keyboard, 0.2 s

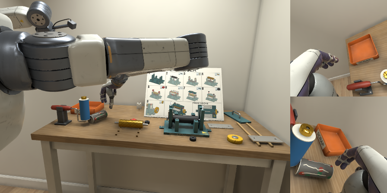R -188 237 822, -12 98 13, -60 -18 78, 58, tips 15 10 125, 24 83 125, 7 84 126, -10 40 66, -21 39 59. L -376 59 760, 0 100 0, 16 0 -99, 96, tips 15 12 123, 21 -106 124, 4 -106 125, -13 -107 122, -28 -104 102. Base. Camera 335, 0 24 97, 100 -1 0

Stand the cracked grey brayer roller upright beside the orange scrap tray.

R> a28 f12 w8 i1 q12
